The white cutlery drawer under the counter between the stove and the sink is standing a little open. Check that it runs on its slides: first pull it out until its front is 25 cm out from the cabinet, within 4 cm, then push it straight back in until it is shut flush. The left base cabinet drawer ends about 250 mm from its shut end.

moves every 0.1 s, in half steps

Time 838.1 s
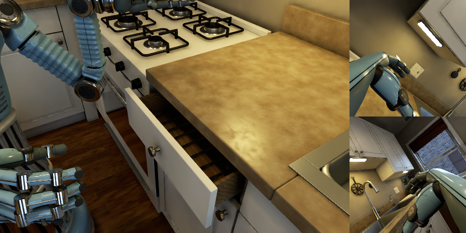C539 R464573311586519547551461424108t516523626i525655627m507655627r489656622l472656603e352633306 L501546424566508425425513435108t516477626i525345627m507345627r489344622l472344603e430622441

Rt500501500i500499500m500499500r500499500l500499501
R507506507500500502500t500508502i500488500m500488500r500488500l501493503
R518518516499502506500t500510502i500488500l500491503
R530532526498504512500t500510500i500488500m500488500r500488500l500488501
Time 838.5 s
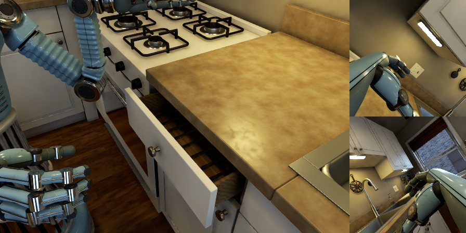C539 R466576313586522546551462423096t516531628i525644627m506644627r489644622l473647607e354633308 L502546423566508425425513435108t516477626i525345627m507345627r489344622l472344603e430622441

R538546537499506518500t500512499i500488500m500488500r500488500l500489499
R539558549497506521500t500510500i500488500m500488500r500488500l500489499
R536564557497506523500i500495500m500495500r500495500l500496500e539518547
R531568562497506523500i500496500m500495500r500496500l500496500e534516552
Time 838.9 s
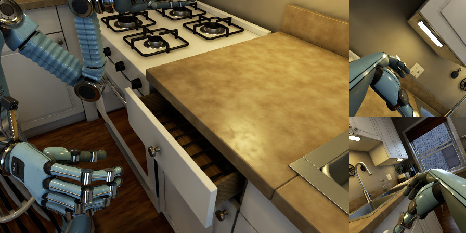C539 R475590324583536542553469421075t516541629i525632627m506632627r489633622l473635606e362637317 L502546424566508425425513435108t516477626i525345627m507345627r489344622l472344603e430622441

R523570563497508525500t500504498i500497500m500497500r500497500e526516557
R515570566497508525500
R508568570497506525500t500504500e516512554
R504568572497504525500t500502500e519502524
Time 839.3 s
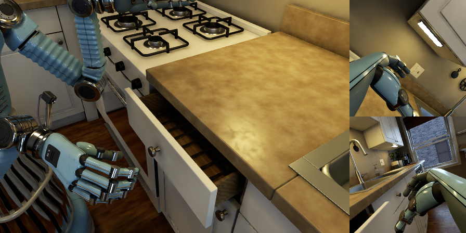C539 R477606339578552536553477418067t516545628i525629627m506629627r489630622l473632606e367641330 L502546424566508425425513435108t516477626i525345627m507345627r489344622l472344603e430622441

R498566573497506523500t500503500i500497500m500498500e527496504
R496562575497506523500t500501500i500499500m500499500e537492503
R497560579497506525500t500504500i500498500m500499500e551488505
R500552575499504520500t500502500i500502500m500501500e557482500
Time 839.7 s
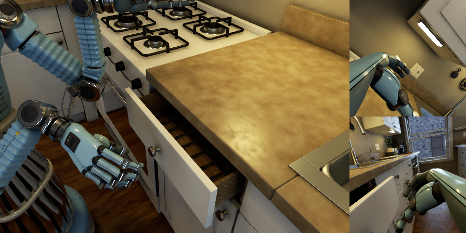C539 R477620355570565530552484416062t516549628i525627627m506628627r489630622l473632606e375639332 L502546424566508425425513435108t516477626i525345627m507345627r489344622l472344603e430622441

R503542564498502514500t500501500e547484503
R505532550499500508500e531492516
R506522540e515500522
R506512525e506500515
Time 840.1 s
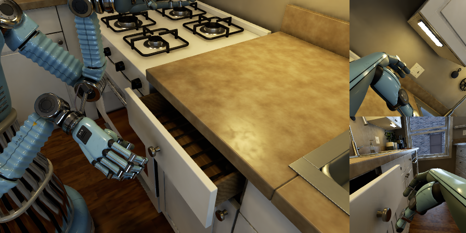C539 R478627365567568529552486416063t516549628i525629627m506629627r489630622l473632606e382637335 L502546424566508425425513435108t516477626i525345627m507345627r489344622l472344603e430622441

hold
hold
hold
R502502502t500501500i500499500m500499500r500499500l500499500
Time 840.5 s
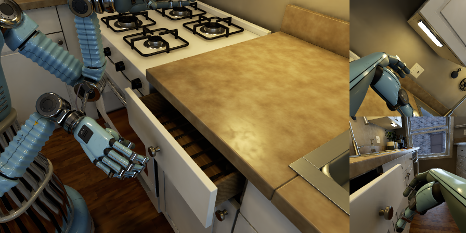C539 R478627366567568530552486416063t516549628i525629627m506629627r489630622l473632606e382637336 L502546424566508425425513435108t516477626i525345627m507345627r489344622l472344603e430622441

R516508510t500505500i500495500m500495500r500495500l500495500
R531514520500500502500
R535516521t500505500i500495500m500495500r500495500l500495500
R531514520t500505500i500495500m500495500r500495500l500495500
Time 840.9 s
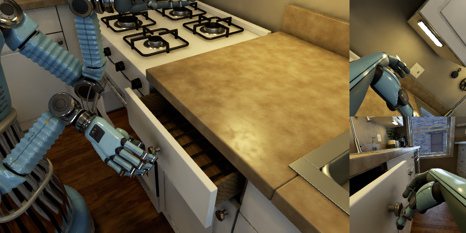C539 R483630369566569530552486416054t516554628i525624627m506624627r489625622l473627606e385636339 L502546424566508425425513435108t516477626i525345627m507345627r489344622l472344603e430622441

R522510515t500505500i500495500m500495500r500495500l500495500e521492503
R514508510t500504499i500495500m500495500r500495500l500495500e519490493
R507504505t500504499i500495500m500495500r500495500l500495500
Rt500504499i500495500m500495500r500495500l500495500
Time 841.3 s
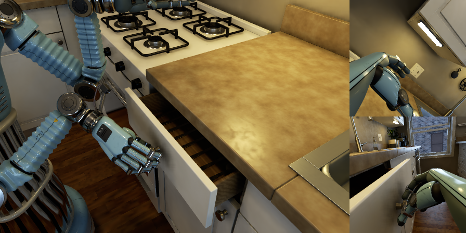C539 R487632372566569530552486416039t517561627i525617627m506617627r489617622l473619606e389635339 L502546424566508425425513435108t516477626i525345627m507345627r489344622l472344603e430622441

Rt500505499i500495500m500495500r500495500l500495500
Rt500505499i500495500m500495500r500495500l500495500
Rt499505499i500495500m500495500r500495500l500495500
Rt499505502i500495500m500495500r500495500l500495500
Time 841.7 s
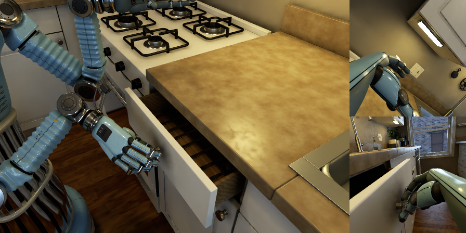C539 R487632372566569530552486416026t516568626i525610627m506610627r489611622l473613606e389635339 L502546424566508425425513435108t516477626i525345627m507345627r489344622l472344603e430622441

Rt500504500i500495500m500495500r500495500l500495500
Rt500501501i500495500m500495500r500495500l500495500
Rt500503500i500499500m500499500r500495500l500496500
Rt501510498i499496499m500498499
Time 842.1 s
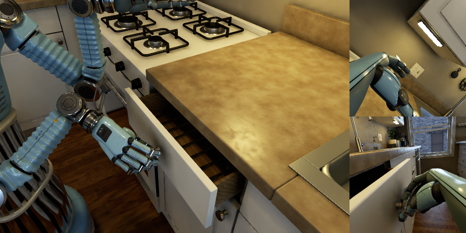C539 R487632372566569530552486416021t516570628i525608628m506608628r489605622l473607606e389635339 L502546424566508425425513435108t516477626i525345627m507345627r489344622l472344603e430622441

Rt501517495i499492498m500496498
Rt501518494i499490497m500494498
Ri499489497m500493498r500499500l500499500
R495496491t502516494 L498498498
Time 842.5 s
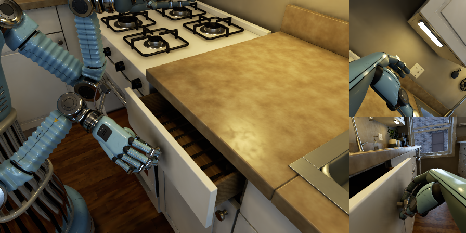C539 R487632373566569530552487416018t515573628i525606627m506608627r489603623l473606606e389635340 L502546424566508425425513435108t516477626i525345627m507345627r489344622l472344603e430622441

R486496486
R473496478
R459496469
R448496461
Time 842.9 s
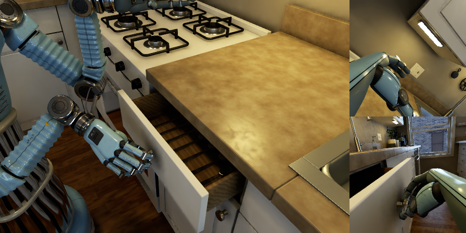C539 R481632369566569530553487416018t516573628i525606627m506608627r489603623l473606606e385636337 L502546424566508425425513435108t516477626i525345627m507345627r489344622l472344603e430622441

R439496456e451512456
R435496455e449510453
R435496455
R437496456
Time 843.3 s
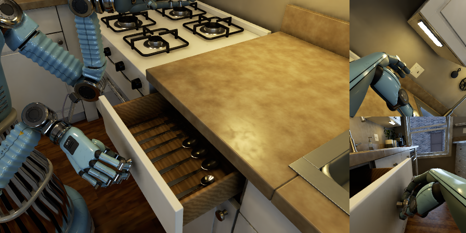C539 R468632360566569530553487416018t516572628i525606627m506608627r489603623l473606606e374639328 L502546424566508425425513436108t516477626i525345627m507345627r489344622l472344603e430622441

R437496456
R444496461
R455496468e459496465
R468496476
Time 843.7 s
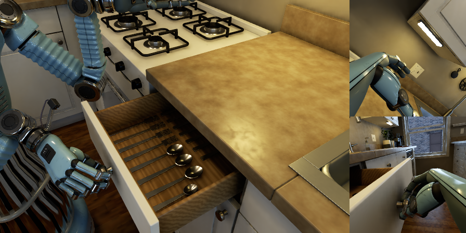C539 R457632354566569530553487416018t516572628i525606627m506608627r489603623l473606606e363639321 L501546424566508425425513435108t516477626i525345627m507345627r489344622l472344603e430622441

R479496483 L500500498
R488496488
hold
hold
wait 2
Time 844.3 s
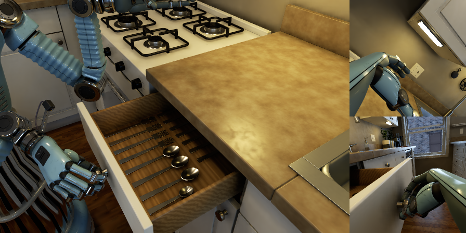C539 R455632353566569530552487416018t516572628i525606627m506608627r489603623l473606606e360638319 L502546424566508425425513435108t516477626i525345627m507345627r489344622l472344603e430622441

hold
R499496496
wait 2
L498498500
hold
R508496501
R519496507
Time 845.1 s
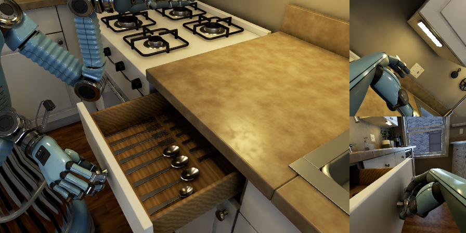C539 R456632353566569530552487416017t515573627i525605627m506608627r489603623l473606606e361638320 L501545424566508425425513435108t516477626i525345627m507345627r489344622l472344603e430622441

R535496517
R548496525t504516494i498492498m500493499
R561496534e559498532 L502500500
R570496538e568494535 L502500500
